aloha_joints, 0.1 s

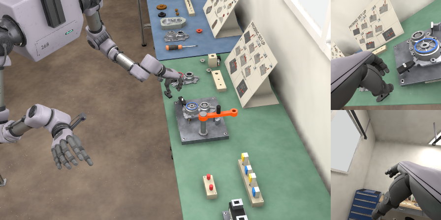R joints 2 25 129 146 50 -109, 569 -331 465, 88 -15 -44, 32 -50 80, 96, tips 15 -12 123, 26 105 124, 5 106 125, -16 106 122, -40 102 103. L joints -27 17 106 -23 -69 80, 285 445 98, -1 1 -100, -43 -90 -1, 32, tips 15 -23 125, 23 -70 125, 5 -71 125, -11 -40 66, -27 -37 59. Torso joints 681. Base. Camera 1291 -741 1333, -50 56 -66, 78 62 -7
[-0.466, 0.289, 1.845, -0.400, -1.196, 1.393, 0.34, 0.015, -0.023, 0.125, 0.023, -0.070, 0.125, 0.005, -0.071, 0.125, -0.011, -0.040, 0.066, -0.027, -0.037, 0.059, 0.036, 0.441, 2.250, 2.554, 0.872, -1.898, 1.00, 0.015, -0.012, 0.123, 0.026, 0.105, 0.124, 0.005, 0.106, 0.125, -0.016, 0.106, 0.122, -0.040, 0.102, 0.103, 0.681, 0.000, 0.000, 0.000]

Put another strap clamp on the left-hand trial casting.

[-0.597, 0.351, 1.835, -0.392, -1.117, 1.553, 0.34, 0.015, -0.024, 0.125, 0.022, -0.071, 0.126, 0.005, -0.071, 0.125, -0.011, -0.040, 0.066, -0.027, -0.037, 0.059, 0.036, 0.440, 2.250, 2.552, 0.872, -1.899, 1.00, 0.015, -0.012, 0.123, 0.026, 0.105, 0.124, 0.005, 0.106, 0.125, -0.016, 0.106, 0.122, -0.040, 0.102, 0.103, 0.681, 0.000, 0.000, 0.000]
